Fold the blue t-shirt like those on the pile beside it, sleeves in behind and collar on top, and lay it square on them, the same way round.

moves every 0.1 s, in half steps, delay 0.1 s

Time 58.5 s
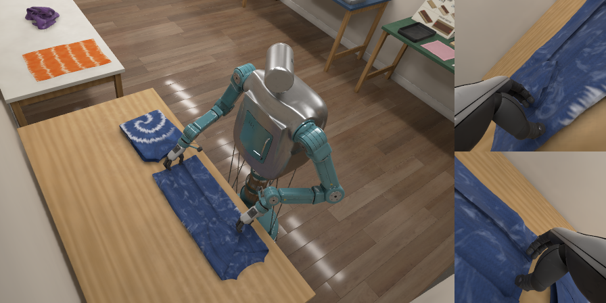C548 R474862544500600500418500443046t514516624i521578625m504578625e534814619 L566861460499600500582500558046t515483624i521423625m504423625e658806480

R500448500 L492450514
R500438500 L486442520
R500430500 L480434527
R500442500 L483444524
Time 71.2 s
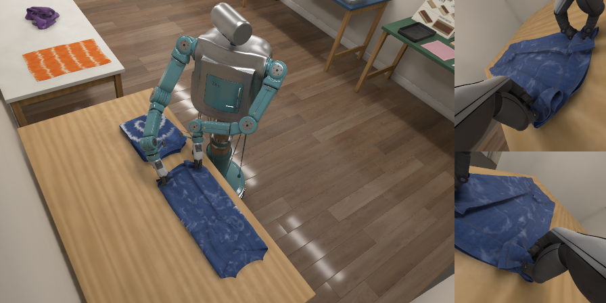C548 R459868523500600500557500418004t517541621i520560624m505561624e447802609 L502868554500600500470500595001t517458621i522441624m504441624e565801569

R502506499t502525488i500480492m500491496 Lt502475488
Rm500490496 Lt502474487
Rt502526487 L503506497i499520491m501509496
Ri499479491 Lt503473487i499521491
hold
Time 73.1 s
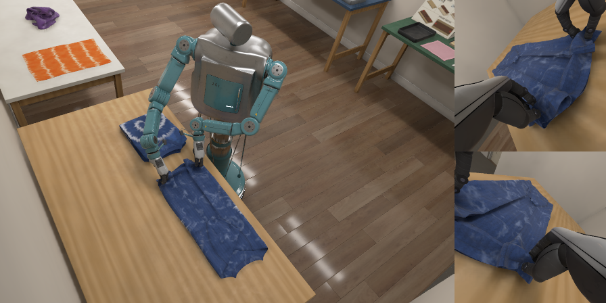C548 R460862521500600500557500418004t515541622i516560624m504559625e446801609 L503862552500600500470500595000t520459623i525442625m505445624e567800566

R508464486 L510464488e509486477
R511462485 L511462483500498500500
R514460482 L513462482500496500500
R516458479 L514460480
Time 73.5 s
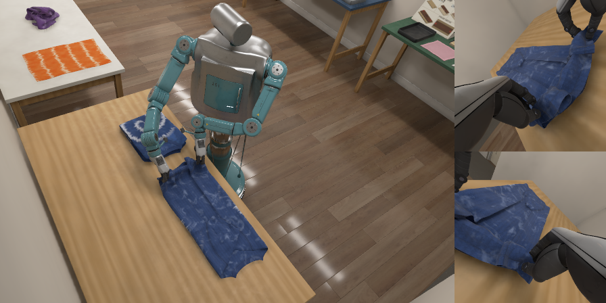C548 R462854519500600500557500418004t515541622i516560624m504559625e445800608 L505854549500600500468500595000t520459623i525443625m505445624e569797562

R514460480 L514460480
R508474486 L508474488
L502492495
L500500500
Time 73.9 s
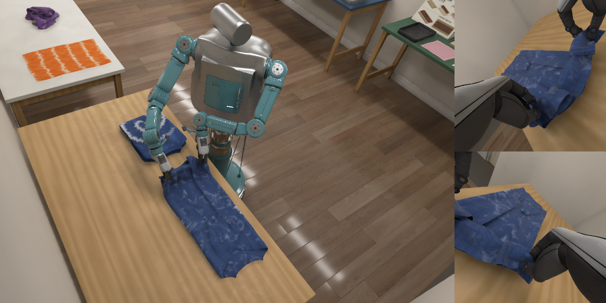C548 R465847515500600500557500418004t515541622i516560624m504559625e446797604 L508847546499600500467500594000t520459623i525443625m505445624e572795559

hold
hold
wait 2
R499500498
hold
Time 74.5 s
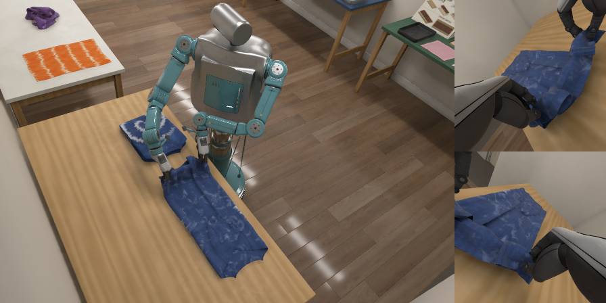C548 R465847515500600500557500418004t515541622i516560625m504559625e446797604 L508847546500600500467500594000t520459623i525443625m505445624e572795558

hold
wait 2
R502486499 L501486497
R501472497 L503472497500502500500
R501464497 L502464495
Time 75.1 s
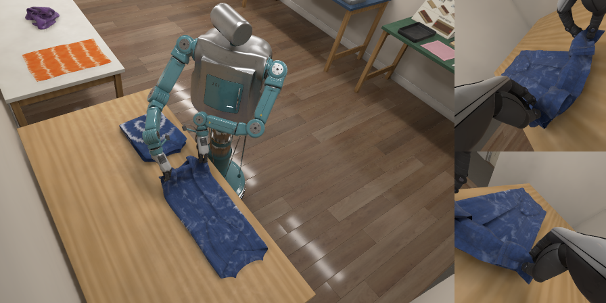C548 R465846515500600501557500418004t515541622i516560625m504559625e445797604 L508846545500600500467500594000t520459623i525443625m505445624e572795558

R501464497i504478491 L502464495500502500500e502482484
R501464497 L502464495500504500500e501478480
R501468497m501489495 L502468495e501472476
R502480499t502528486 L503480497e499478481
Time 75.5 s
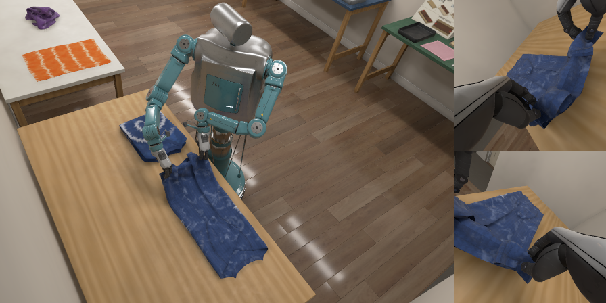C548 R465838514500600500557500418004t517541622i520560625m504559625e444795603 L508838544500600500469500595000t520459623i525443625m505445624e572791555

R502492499t502528486 L502492499
hold
hold
hold
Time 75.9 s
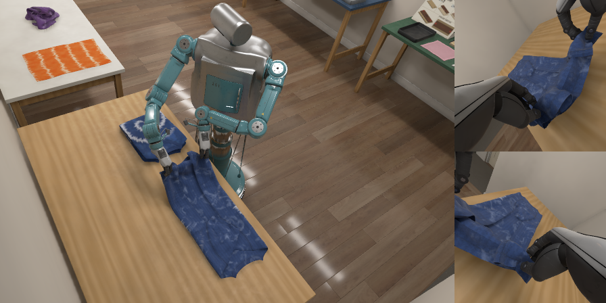C548 R465835514500600500557500418004t518541622i521560625m505560625e444795602 L509836544500600500470500595000t520459623i525443625m505445624e572788553

B501501500
B504506500
B510513500
B516520500
B521526500
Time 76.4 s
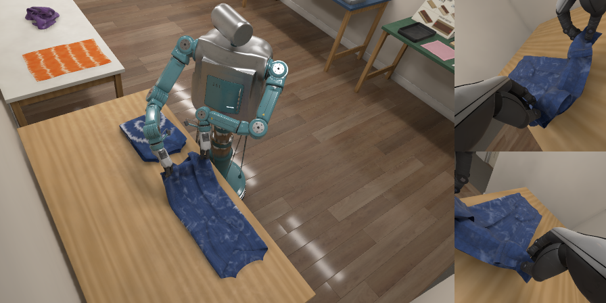C548 R467835511500600500557500418004t518541622i521560625m505560625e446795600 L510835542500600500470500595000t520459623i525443625m505445624e574788550

B526532499
B531538499
B534543500
B537546500
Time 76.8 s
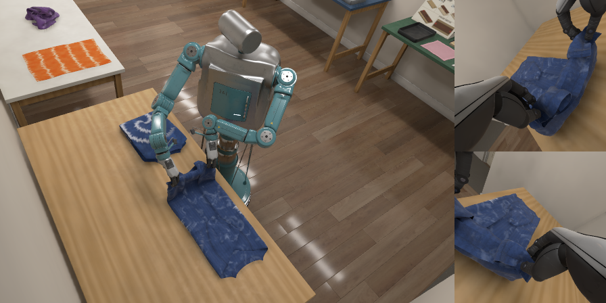C548 R477835496500600500556500417004t518541622i521560625m505560625e455795585 L520835527500600500470500595000t520459623i525443625m505445624e584788535

B539549499
B541551499
B542552500
B542553500
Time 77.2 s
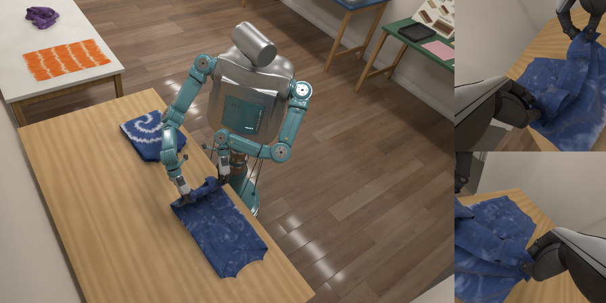C548 R492835473500600500556500417004t518541622i521560625m505560625e471795562 L536835503500600500470500595000t520459623i525443625m505445624e599788512

B541552499
B539549499
B537546500
B534543500
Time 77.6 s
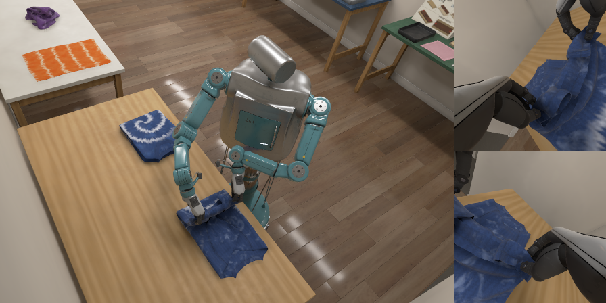C548 R509836448500600501556500417004t518541622i521560625m505560625e487795537 L552836479500600500470500595000t520459623i525443625m505445624e616788487

B531538500
B526533500
B521527500
B516520499
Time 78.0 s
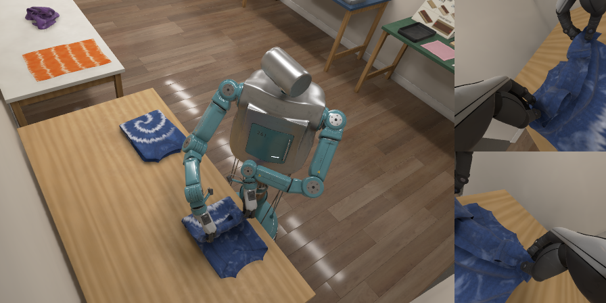C548 R521836429500600501556501417004t518541622i521560625m505560625e499795518 L564836460500600500470500595000t520459623i525443625m505445624e628788468

B511513499
B505506500
hold
hold
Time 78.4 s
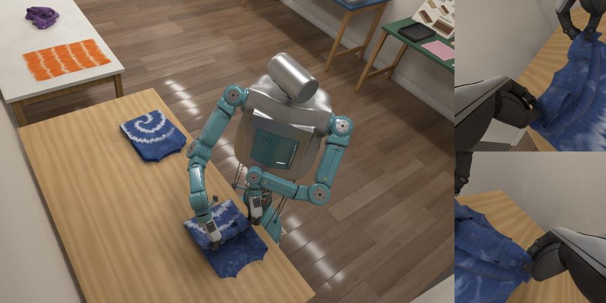C548 R525836423500600501556501417004t518541622i521560625m505560625e504795512 L569836453500600500470500595000t520459623i525443625m505445624e632788461

B500500500
hold
hold
hold
